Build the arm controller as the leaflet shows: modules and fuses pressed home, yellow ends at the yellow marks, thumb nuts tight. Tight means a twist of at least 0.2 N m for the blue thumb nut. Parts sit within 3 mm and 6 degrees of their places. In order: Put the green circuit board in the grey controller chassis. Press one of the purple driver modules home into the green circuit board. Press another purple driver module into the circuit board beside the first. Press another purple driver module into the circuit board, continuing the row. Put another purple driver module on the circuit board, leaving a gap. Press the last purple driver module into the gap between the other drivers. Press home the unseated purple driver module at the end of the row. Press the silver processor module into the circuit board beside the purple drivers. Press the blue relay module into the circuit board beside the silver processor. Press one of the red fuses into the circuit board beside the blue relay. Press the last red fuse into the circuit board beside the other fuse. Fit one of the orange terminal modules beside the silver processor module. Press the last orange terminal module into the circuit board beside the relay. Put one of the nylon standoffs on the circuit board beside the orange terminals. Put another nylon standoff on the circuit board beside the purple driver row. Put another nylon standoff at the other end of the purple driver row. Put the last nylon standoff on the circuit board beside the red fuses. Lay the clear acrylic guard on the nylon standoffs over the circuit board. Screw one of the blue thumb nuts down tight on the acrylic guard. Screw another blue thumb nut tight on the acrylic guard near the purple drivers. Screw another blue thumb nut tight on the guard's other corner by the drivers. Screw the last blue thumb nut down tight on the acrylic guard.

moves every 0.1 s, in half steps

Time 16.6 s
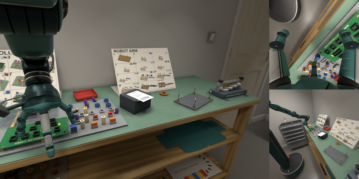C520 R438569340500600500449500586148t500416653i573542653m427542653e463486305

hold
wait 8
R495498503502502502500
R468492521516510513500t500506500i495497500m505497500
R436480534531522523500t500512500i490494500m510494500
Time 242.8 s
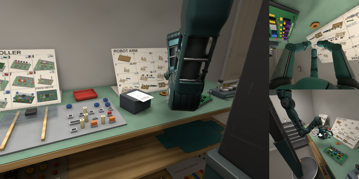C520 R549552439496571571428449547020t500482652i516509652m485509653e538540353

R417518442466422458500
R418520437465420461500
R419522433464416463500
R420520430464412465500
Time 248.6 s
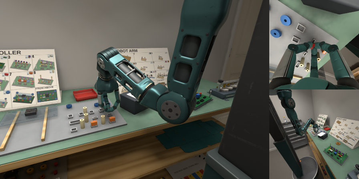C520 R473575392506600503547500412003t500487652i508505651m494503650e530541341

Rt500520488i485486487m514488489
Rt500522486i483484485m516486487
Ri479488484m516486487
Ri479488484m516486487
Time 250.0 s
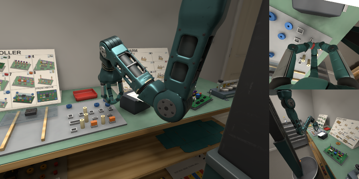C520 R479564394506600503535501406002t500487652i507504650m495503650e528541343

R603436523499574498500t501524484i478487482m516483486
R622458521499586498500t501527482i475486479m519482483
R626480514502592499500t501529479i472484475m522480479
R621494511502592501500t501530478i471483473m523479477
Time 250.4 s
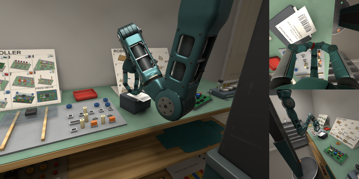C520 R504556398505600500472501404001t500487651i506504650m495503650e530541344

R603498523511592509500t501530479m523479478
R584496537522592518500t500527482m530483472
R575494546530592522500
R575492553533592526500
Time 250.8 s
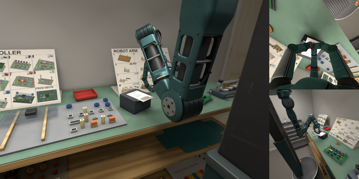C520 R522555406494598516417504444001t500487651i506504650m495503650e534542343

R576490556537590531500
R577488560537588533500
R577484560540586534500
R578482562540584536500
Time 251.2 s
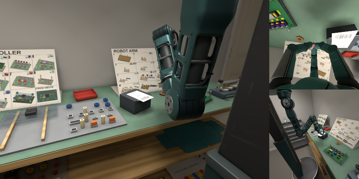C520 R539551420490587549401486505000t500487651i506504650m495503650e535542343

R579482560541582538500
R580480557539578538500
R579480553538574541500
R578482549538570543500
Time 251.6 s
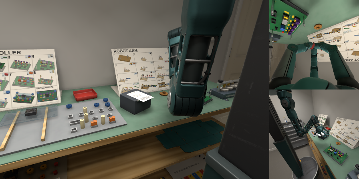C520 R556547433502567574427450547000t500487651i506504650m495503650e537541347

R575484546534568544500
R570486544531564547500
R565490541530560549500
R562494538526556553500
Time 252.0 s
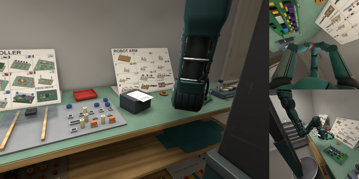C520 R571544443518552583476420555000t500487651i506504650m495503650e541540354

R555496536523554556500
R550500533519554557500
R546504528514554560500
R541508523512554565500
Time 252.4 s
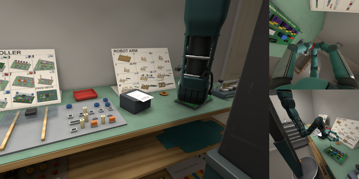C520 R582544450529552580535416542000t500487651i506504650m495503650e548538361

R537512518506556569500
R533518511499558571500
R526522503491562574500
R521524494483564574500
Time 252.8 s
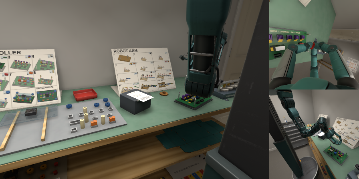C520 R589549451530570564586451515000t500487651i506504650m495503650e556534368

R513526481474566573500
R508526472467568571500
R503522463459570565500
R505516461455570560500
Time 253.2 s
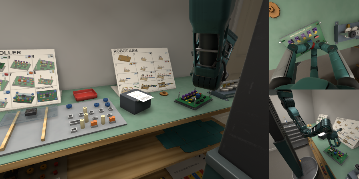C520 R590555444512595530596497472000t500487651i506503650m495503650e563529373

R525510480462574547500
R550506506474574533500
R561502521486564517500
R558500526497548505500
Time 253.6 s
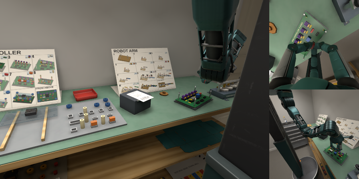C520 R600556445500599511570508429000t500487651i506503650m495503650e571523378

R537500518502528499500
R512500505501510498500
Rt500526484i474485477m527484475
Rt500520489i480488484m521488483
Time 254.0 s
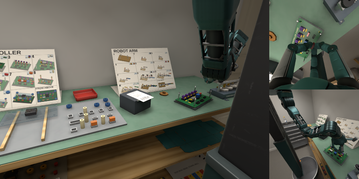C520 R603556446502599512564508423001t500487651i506504650m495503650e573522379

R500502500
R501514502
R500530500
R499558498
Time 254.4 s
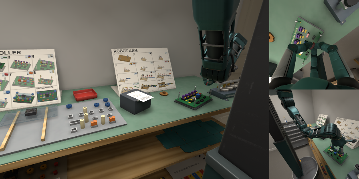C520 R603561446502599512564508424001t500487652i506504650m495503650e572523378

R499578498
R499572498t500522487i479488482m522487481
R500550500t500524485i476486479m525485478
R500526500t500527483i473484476m528484474
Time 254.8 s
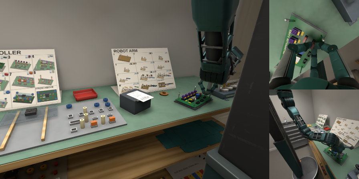C520 R603574446502599511564508424001t500487652i506504650m495503650e570525376

Rt500522487i478487482m523487481
Rt500520488i480489484m521488483
hold
hold
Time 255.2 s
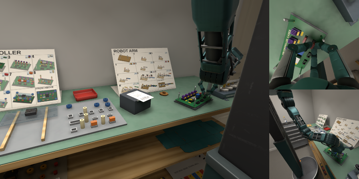C520 R603575446502599512564508424001t500487652i506504650m495503650e570525376

R501502502
hold
R499504502
R498506501
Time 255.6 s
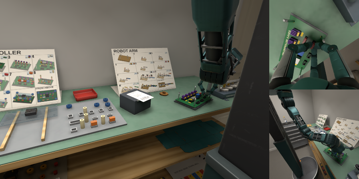C520 R603576446502599512564508424001t500487652i506504650m495503650e570525376

R500506500
R500506500
R500504500
Rt500522488i479488483m522487482
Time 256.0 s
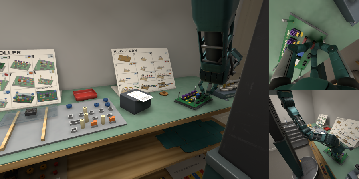C520 R603576446502599512564508424001t500487651i506503649m495503650e570525376

R500502500500498500500t500524485i476486479m525485478
Rt500527483i473484476m528484474
Rt500528482i472484474m529483472
hold
R498500501
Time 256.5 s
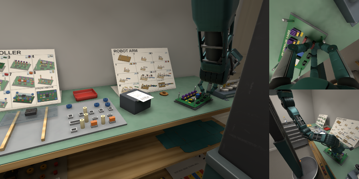C520 R603576446502599512565508424000t500487651i506503649m495503650e570525376

R498498501
R498500501t500526484i474485477m527485476
R498504501t500520488i480489484m521488483
R498508501i480489485
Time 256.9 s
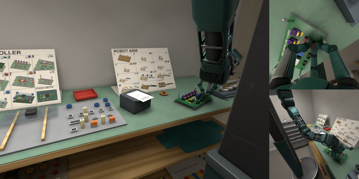C520 R603576446502599512565508424001t500487651i506503649m495503650e570525376

R498508501t500523486i477487481m524486480
Rt500526484i474485478m527485476
Rt500528482i472484474m529483472
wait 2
R500510500
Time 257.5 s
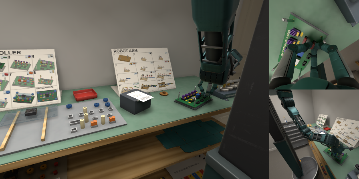C520 R603576446502599512565508424000t500487651i506503649m495503650e570525376

R500514500
R500516500m529483473
R501518502
hold
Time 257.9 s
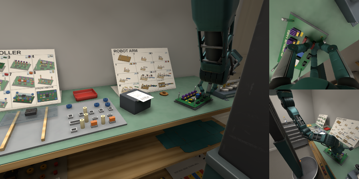C520 R603577446502599513565508424000t500487651i505503649m495503649e570525376

hold
hold
R501518502
R501522502
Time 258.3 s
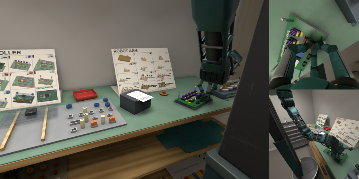C520 R603577446502599513565508424000t500487651i505503649m495503649e570525376

R501524502
R501524502
R501526502
hold
R501526502
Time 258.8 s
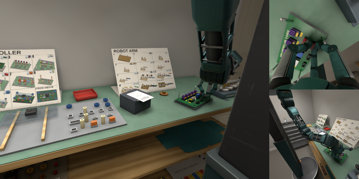C520 R603578446502599513565509424000t500487651i506503649m495503649e571525376

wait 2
R501520502
R500512500
R500506500
R500498500
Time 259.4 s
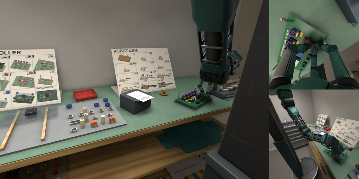C520 R603578446502599512565508424000t500487651i506503649m495503649e570525376

R500494500
R498492501t500526484i474485478m527485477
Rt500520489i481489485m521488484
hold
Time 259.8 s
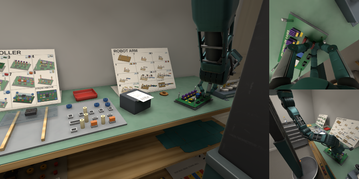C520 R603577446502599512565508424000t500487651i506503649m495503649e570525376

hold
R500502500
R500506500
hold
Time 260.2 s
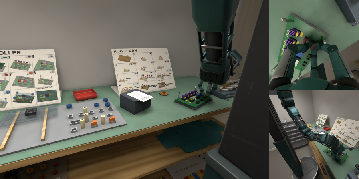C520 R603577446502599512565508424001t500487652i506503649m495503649e570525376

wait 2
Rt500511495i490494493m511494493
Rt500501500i499500500m501500500
Rt500499500i501500500m499500500
Rt500499500i501501500m499501500
Rt500499499i501501499m499501499
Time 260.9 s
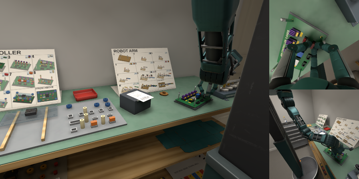C520 R603577446502599512565508424006t500484653i508505650m493504650e570525376

hold
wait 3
Rm499500500
R500496500
R499488498m499500501
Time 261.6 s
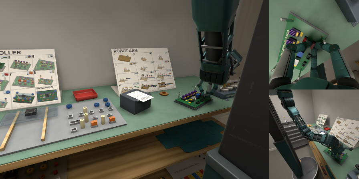C520 R603577446502599512565508424008t500483652i509505649m492505650e570525376

R502480499494500500500
R502474506480500502500
R502476508478500505500
R501488504i503502501m497502500
